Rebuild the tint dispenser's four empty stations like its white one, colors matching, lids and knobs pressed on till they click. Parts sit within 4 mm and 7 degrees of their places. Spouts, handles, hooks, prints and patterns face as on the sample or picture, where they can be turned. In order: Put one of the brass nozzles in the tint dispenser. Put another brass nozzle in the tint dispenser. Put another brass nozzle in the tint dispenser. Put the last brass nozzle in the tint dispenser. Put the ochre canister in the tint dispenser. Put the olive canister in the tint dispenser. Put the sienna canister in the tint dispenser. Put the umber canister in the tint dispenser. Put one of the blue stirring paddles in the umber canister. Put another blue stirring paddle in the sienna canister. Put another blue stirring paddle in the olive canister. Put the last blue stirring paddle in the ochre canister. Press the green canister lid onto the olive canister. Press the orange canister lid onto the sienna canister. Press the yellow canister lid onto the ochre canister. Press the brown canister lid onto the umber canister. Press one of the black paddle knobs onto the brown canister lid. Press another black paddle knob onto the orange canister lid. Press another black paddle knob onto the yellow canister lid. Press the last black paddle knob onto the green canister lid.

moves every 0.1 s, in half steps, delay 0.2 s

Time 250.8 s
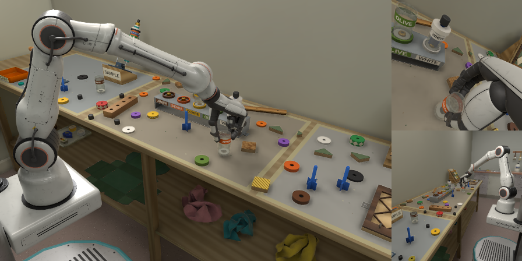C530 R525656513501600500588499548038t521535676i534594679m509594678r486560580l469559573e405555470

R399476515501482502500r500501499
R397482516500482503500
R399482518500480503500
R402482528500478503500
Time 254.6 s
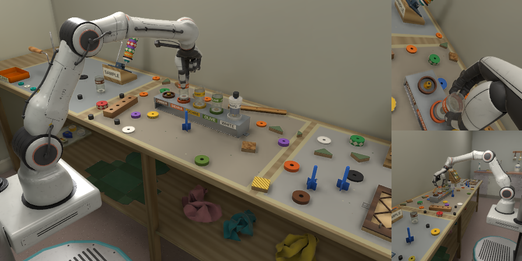C530 R486640599501600500504500600037t520536676i534593679m508595678r486561580l469559572e414565496

R500510497
R500514497
R500520497
R499524496
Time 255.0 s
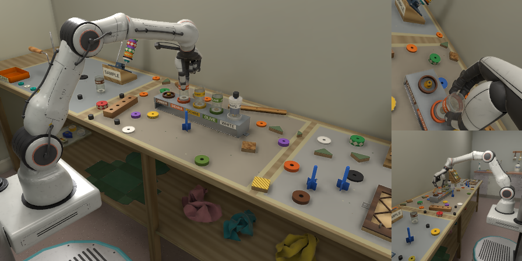C530 R486641600501600501504499600037t520536676i534593679m508594678r486561580l469559572e414565497

R499528496
Rt504537489
R499528498
hold
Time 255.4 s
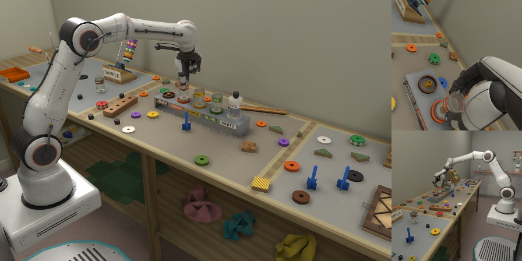C530 R486642600501600502504498600037t520536676i535593679m508594678r486561580l469559572e414565497

hold
R502528496498500504500
R505528496496500508500
R504528499493500508500
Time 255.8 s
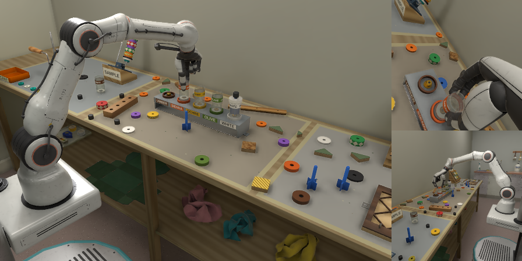C530 R486642600501600502504498600037t520536676i535593679m508594677r486561580l469559572e414565497

R503528503490500503500
R495528504490500498500
R490528500492500493500
R489528496498500491500
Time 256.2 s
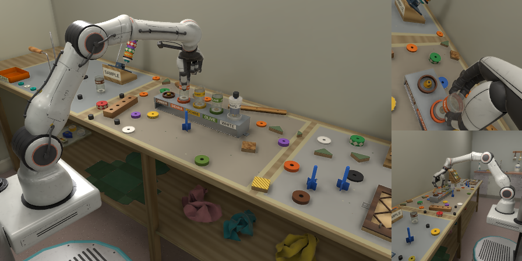C530 R487642601498600498504502600037t520536676i535593678m508594677r486561580l469559572e416568499

R488528492501498492500
R488528489505498493500
R493528488507500497500
R499528486508500501500
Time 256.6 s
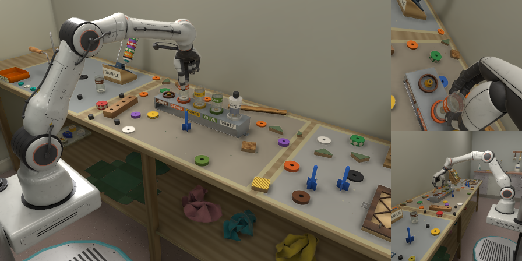C530 R485643601505600498504502600037t520536676i535593678m508594677r486561580l469559572e413566498

R504528486508500504500
R508528488506500508500
R508528491503500513500
R509528495499500514500
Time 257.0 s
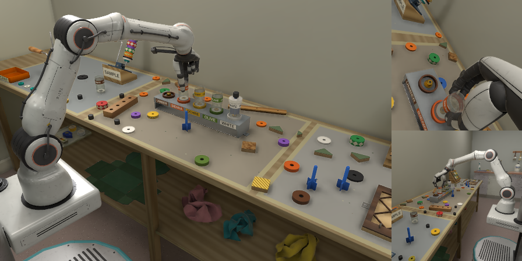C530 R485643599505600506504494600037t520536676i535593678m508594677r486561580l469559572e411563494

R509528498494500512500
R507528502489498509500
R501528504487498506500
R497528505488500502500
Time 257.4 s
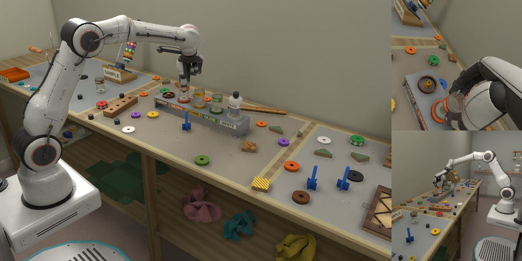C530 R487643599498600506504494600037t520536676i535593678m508594677r486561580l469559572e415565496

R495528504489500499500
R493528503489500493500
R488528502492500491500
R487528497497500490500
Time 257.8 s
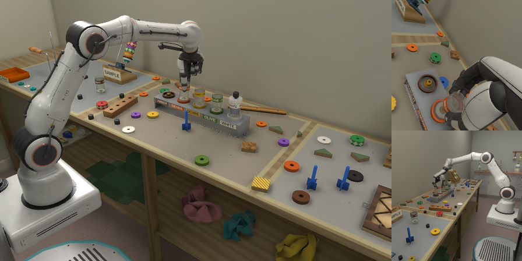C530 R487643600498600498504502600037t520536676i535593678m508594677r486561580l469559572e417568499

R488528492501500492500
R491528489505500493500
R494528487507498497500
R499528486508498501500
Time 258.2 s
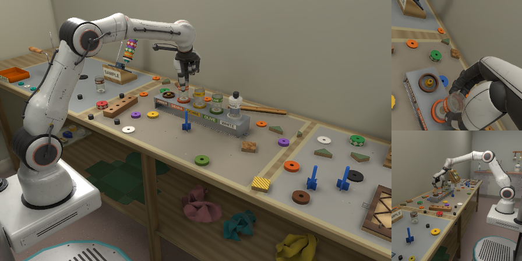C530 R485644601505600497504502600037t520536676i535593678m508594677r486561580l469559572e413566498

R501528486508500507500
R505528491503500510500
R508528494499500511500
R506528498495500509500
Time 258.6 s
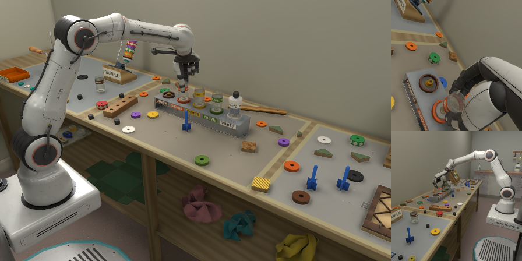C530 R485644599505600505504495600037t520536676i535593678m508594677r486561580l469559572e411563495

R503530500492500506500
R500530500491500502500
R497530500
hold
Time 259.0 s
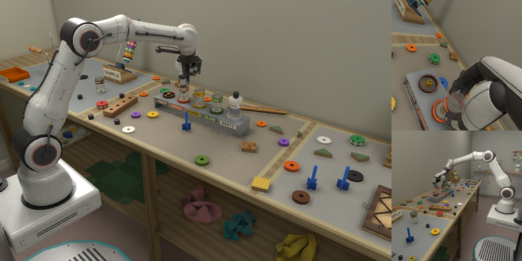C530 R486644600500600503504497600037t520536676i535593678m508594677r486561580l469559572e414565496

R497528497497500500500
hold
hold
R499520496
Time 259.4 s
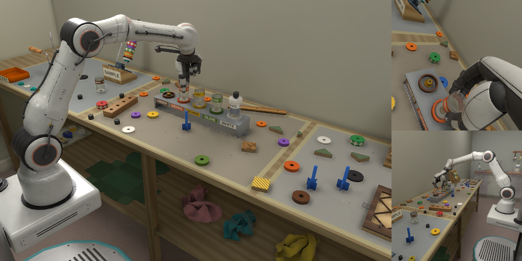C530 R486644600501600502504498600037t520536676i535593678m508594677r486561580l469559572e414565497

R499514496
R497506497
R497502497
R497500497
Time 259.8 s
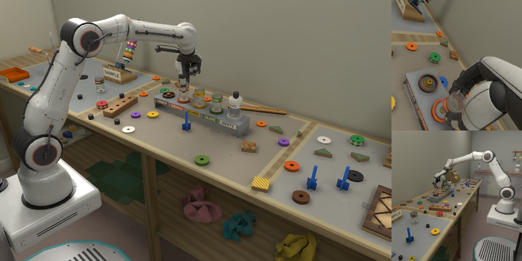C530 R486644600501600501504498600037t520536676i535593678m508594677r486561580l469559572e414565497

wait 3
Rt503525493i498487496m500489496
Rt501506499i499497499m500497499
Rt500499500i500501500m500501500
Rt500499500i500502500m500501500
Rt500499500i500502500m500502500
Rt500498500i500502500m500502500
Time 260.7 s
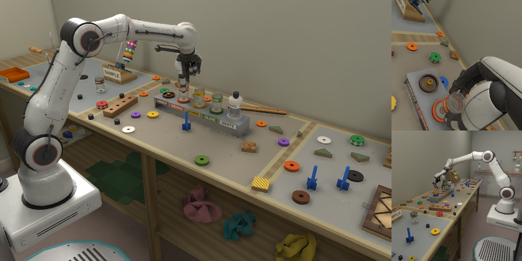C530 R486644600501600501504499600041t520533677i535595679m508596678r486561580l469559572e414565497

Rt500494500i499509500m500507500r500499502l500499502
Rt501493499i499509499m500509500r500500505l501496504
Rt501497500m501506500r500499506l500499506
Ri499502500r500495507l501499504
Rr500496506l501499508
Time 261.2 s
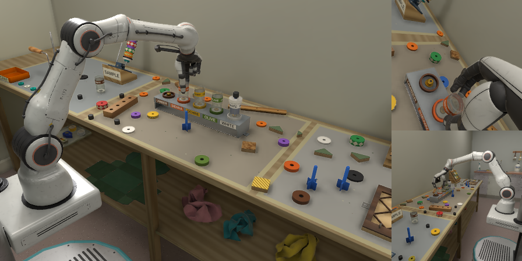C530 R486644600501600501504499600056t521527676i534604678m508604678r486561583l469557575e414565497

Rt500501500r500498506
Rr500501505l501499505
Rr500500503
Rr500500502
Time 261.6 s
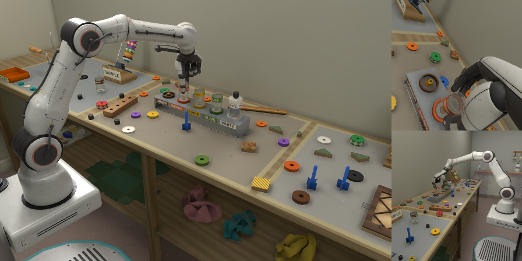C530 R486644600501600501504499600056t521528677i533605678m509605678r486557591l470555583e414565497

R500492497t500498500i500503500m500503500
R500470497
R494452499m500502500
R482450507500498500500
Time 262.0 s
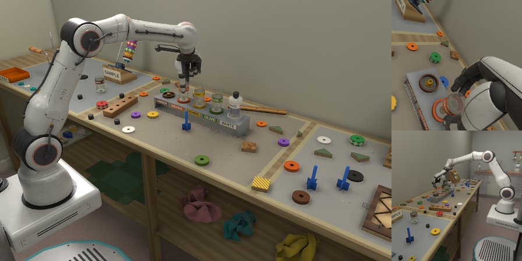C530 R486643600501600501504499600057t521527677i533606678m509606678r486557594l470555584e414565497

R464462519
R437478533
R414490544
R402498548
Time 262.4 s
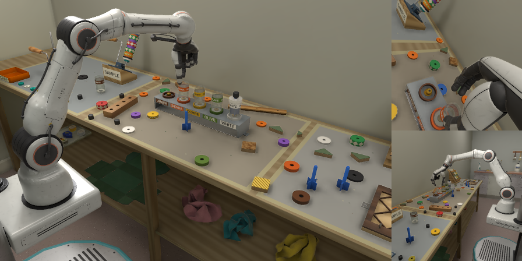C530 R480634603501600501504499600060t521526677i533607678m509607678r486557594l470555584e412564496

R402502548
R404504550500498500500
R404504550
R405506548
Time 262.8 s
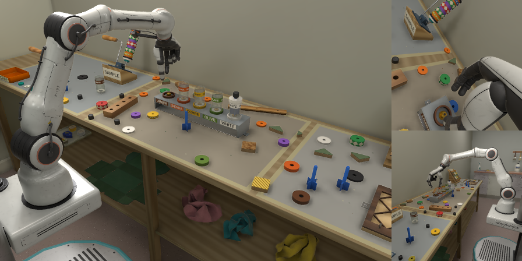C530 R460634614501600500504500600060t521526677i533607678m509607678r486557594l470555584e403561497

R404506547
R402508548
R404508550
R404508550
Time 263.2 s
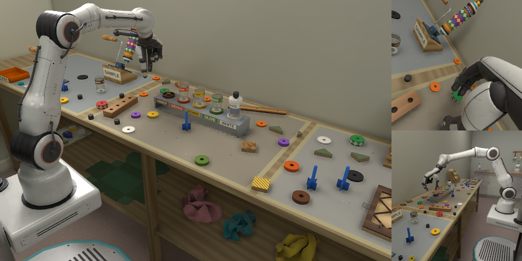C530 R439636625501600500503500600060t521526677i533607678m509607678r486557594l470555584e397561500

R404506550
R405508548
R406510545
R404508547
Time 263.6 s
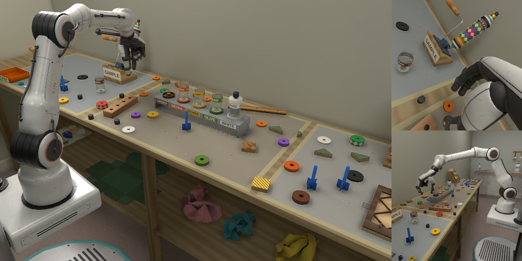C530 R417638637501600500503500600060t521526677i533607678m509607678r486557594l470555584e391562505

R405510548503498500500
R407512547
R407514547
R407516547
